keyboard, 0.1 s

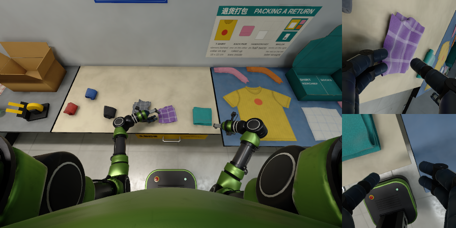R 311 774 306, 0 96 28, 96 7 -26, 55, tips 0 -36 145, 12 36 147, -12 36 147. L -98 809 418, 67 64 39, 55 -77 33, 32, tips 0 25 145, 12 -24 146, -12 -24 147. Base. Head 0 62. Camera 1665, 0 88 47, 100 0 0

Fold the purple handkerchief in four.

R> x1 L> a5 r5 s2 k1 e1 j2
